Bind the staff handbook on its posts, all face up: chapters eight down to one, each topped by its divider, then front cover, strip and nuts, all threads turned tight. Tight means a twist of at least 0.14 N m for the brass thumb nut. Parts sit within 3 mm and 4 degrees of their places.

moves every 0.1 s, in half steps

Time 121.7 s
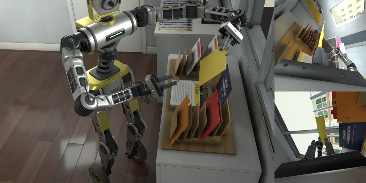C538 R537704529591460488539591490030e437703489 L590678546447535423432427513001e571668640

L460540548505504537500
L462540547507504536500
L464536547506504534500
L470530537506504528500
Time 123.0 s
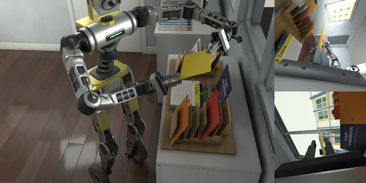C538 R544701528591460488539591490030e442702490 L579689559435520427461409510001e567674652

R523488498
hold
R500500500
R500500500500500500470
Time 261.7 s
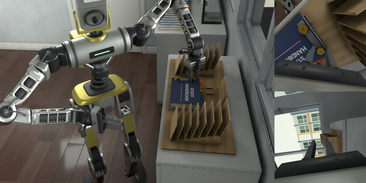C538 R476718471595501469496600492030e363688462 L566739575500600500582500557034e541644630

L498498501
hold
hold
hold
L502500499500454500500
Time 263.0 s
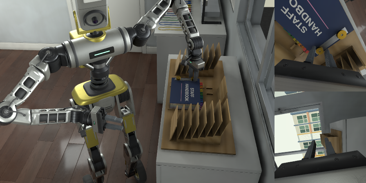C538 R476718471595501469496600492030e363688462 L566739576500600500443500582031e541644630

L500502500500392500500e501506502
L500500500500392500500
L500500500500394500500
L500500500500394500500
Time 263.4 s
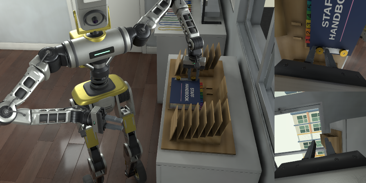C538 R476718471595501469496600492030e363688462 L566739576500600500401500514031e541644630

L500500500500392500500e497504503
L500500500499392498500
L500500500499392498500
L500500500500394500500
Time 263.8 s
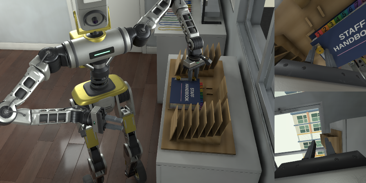C538 R476718471595501469496600492030e363689462 L566739576500600500416500445031e540644630

L500500500500394500500e501504502
L500500500500392500500
L500500500500392500500
L500500500500392500500e500504500
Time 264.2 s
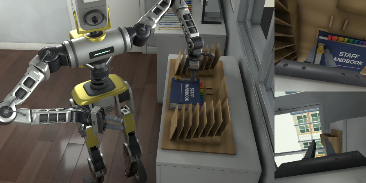C538 R476718471595501469496600492030e363688462 L566739576500600500494500400031e540644630

L499500498500392500500
L500500500500394500500
L500500500500394500500
L500500500500392500500e499504503
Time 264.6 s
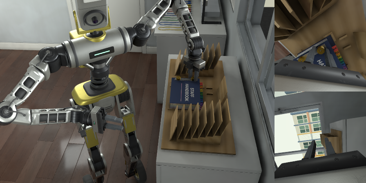C538 R476718471595501469496600492030e363688462 L566739576500600500569500427031e540644630

L500500500500392500500
L500500500500392500500
L500500500500400500500e500502500
L500500500500438500500
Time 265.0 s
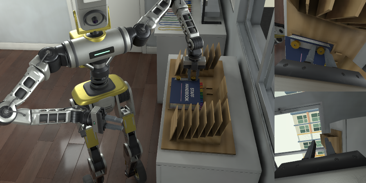C538 R476718471595501469496600492030e363688462 L566739576500600500600500499031e540645630

L500500500
hold
hold
L500500500500500500469
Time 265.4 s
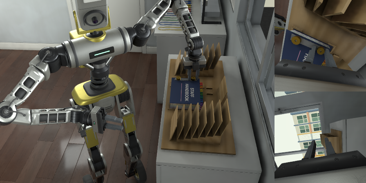C538 R476718471595501469496600492030e363688462 L566739575500600500600500508031e540645630

hold
hold
hold
L497500499500526500500
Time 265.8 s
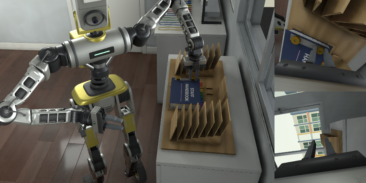C538 R476718471595501469496600492030e363688462 L567739576501600500600499506024e540645630

L496500500500568500500
L496500500501598502500e499502503
L496500500501608502500
L496500500500610500500
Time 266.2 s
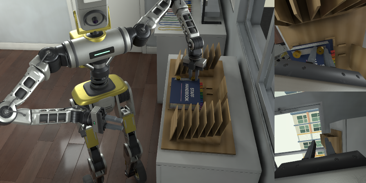C538 R476718471595501469496600492030e363688462 L567739576501600500579500438024e540645630

L496500500500610500500
L496500500501608502500e502504499
L496500500501608502500
L496500500501610502500
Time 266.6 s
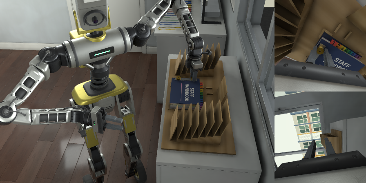C538 R476718471595501469496600492030e363688462 L567739575501600500509500400024e540644630

L496500500501610502500
L496500500500610500500e497502503
L496500500500610500500
L496500500501610502500
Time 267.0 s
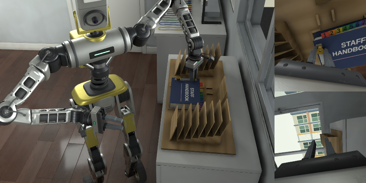C538 R476718471595501469496600492030e363688462 L567739575501600500440500420024e540644630

L496500500501608502500e502502499
L496500500501608502500
L496500500500610500500
L496500502500610500500e498500501
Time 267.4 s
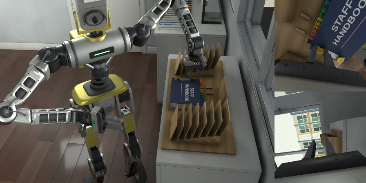C538 R476718471595501469496600492030e363688462 L567739575500600500400500499024e541644630

L496500502501610502500
L496500502501610502500
L496500500500608500500e500500500
L496500502500608500500
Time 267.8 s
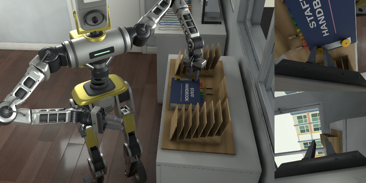C538 R476718471595501469496600492030e363688462 L567739575500600500431500573024e541644630

L496500502501610502500
L496498502500610500500e499504498
L496498500500610500500
L496498500500608500500
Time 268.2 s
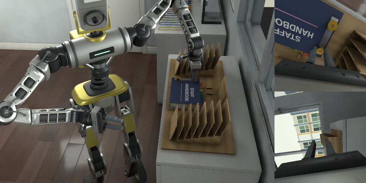C538 R476718471595501469496600492030e363688462 L567739575500600500507500600024e540644630

L496498500501608502500e500500500
L496498502503610501500
L497498499500610500500
L497498499500584500500
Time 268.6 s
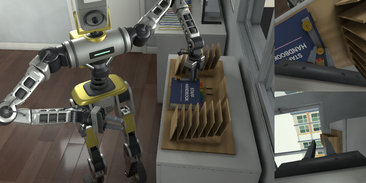C538 R476718471595501469496600492030e363688462 L567739575500600500571500570024e541643629

L497498499500542500500
L496498500500512500510
L496498500500502500507
L498498501
